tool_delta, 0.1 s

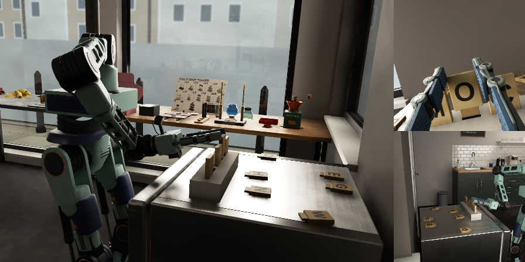R 69 230 976, 93 -26 -27, -29 -1 -96, 44. Base. Camera 1205, 1 22 98, 100 -4 0

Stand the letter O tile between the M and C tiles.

R496500500500500500491 B500500500
